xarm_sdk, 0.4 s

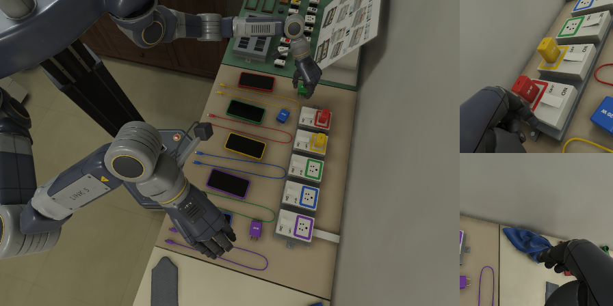R 592 1 379, 0 0 -100, 100 0 0, 96, tips 15 -12 123, 21 106 124, 4 106 125, -13 107 122, -28 104 102. L 433 575 86, 5 -5 -100, -99 12 -6, 32, tips 15 -15 124, 15 -79 125, 6 -43 74, -10 -40 66, -21 -39 59. Base. Camera 679 1 920, -28 22 -93, 69 72 -4
right.set_servo_cartesian([592.5, 0.7, 379.3, -179.9, 0.1, 90.0])
right.set_gripper_position(850)
right.move_thumb(14.9, -12.0, 123.1)
right.move_index(21.1, 105.6, 124.2)
right.move_middle(3.9, 106.3, 125.3)
right.move_ring(-12.6, 106.7, 121.6)
right.move_little(-28.2, 104.4, 102.2)
left.set_servo_cartesian([432.6, 575.4, 85.7, -176.6, -2.5, -97.0])
left.set_gripper_position(281)
left.move_thumb(14.9, -14.5, 124.1)
left.move_index(15.1, -79.0, 125.3)
left.move_middle(6.1, -43.4, 74.0)
left.move_ring(-9.9, -39.9, 66.3)
left.move_little(-20.8, -38.8, 59.4)
base.move(0.0, 0.0, 0.0)

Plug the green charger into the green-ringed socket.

right.set_servo_cartesian([592.3, 0.5, 379.3, -179.9, 0.1, 90.0])
left.set_servo_cartesian([396.2, 614.6, 78.2, -172.2, -21.3, -77.9])
left.set_gripper_position(279)
left.move_thumb(15.0, -14.5, 124.2)
left.move_index(15.1, -79.2, 125.3)
left.move_middle(6.1, -43.4, 73.8)
left.move_ring(-9.9, -39.9, 66.7)
left.move_little(-20.4, -38.8, 59.4)
